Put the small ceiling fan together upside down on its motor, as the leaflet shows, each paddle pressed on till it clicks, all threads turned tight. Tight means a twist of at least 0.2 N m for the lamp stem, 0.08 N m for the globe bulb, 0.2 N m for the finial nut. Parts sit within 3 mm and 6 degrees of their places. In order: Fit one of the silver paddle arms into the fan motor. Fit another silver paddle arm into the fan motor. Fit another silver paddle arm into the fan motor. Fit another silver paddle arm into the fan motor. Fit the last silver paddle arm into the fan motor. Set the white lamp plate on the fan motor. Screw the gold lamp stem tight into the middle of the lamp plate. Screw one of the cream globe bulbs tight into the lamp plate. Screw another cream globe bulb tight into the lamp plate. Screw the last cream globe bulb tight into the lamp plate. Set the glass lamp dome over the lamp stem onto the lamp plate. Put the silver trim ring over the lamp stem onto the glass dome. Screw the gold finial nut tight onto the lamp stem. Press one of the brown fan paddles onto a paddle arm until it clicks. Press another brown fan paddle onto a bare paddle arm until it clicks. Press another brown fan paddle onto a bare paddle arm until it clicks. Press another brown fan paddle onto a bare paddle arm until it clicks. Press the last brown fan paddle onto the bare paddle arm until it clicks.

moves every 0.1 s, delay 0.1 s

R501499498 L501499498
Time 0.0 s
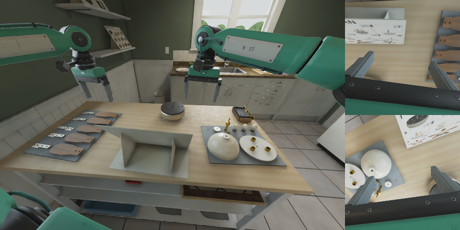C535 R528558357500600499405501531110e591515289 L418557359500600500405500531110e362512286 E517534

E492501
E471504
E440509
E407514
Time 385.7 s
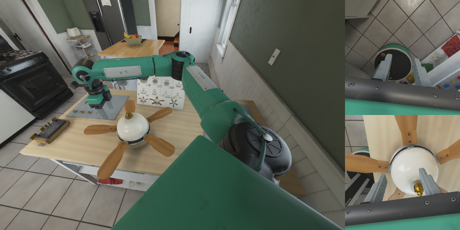C545 R418601351500600500497500600065e510549369 L365595158500600500457500590042e422560087 E453545

hold
hold
hold
hold
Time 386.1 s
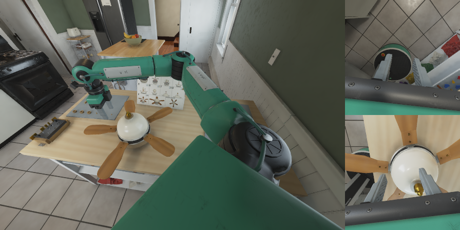C545 R418601351501600500497500600065e510549369 L365596158500600500457500590042e422560087 E453545

done
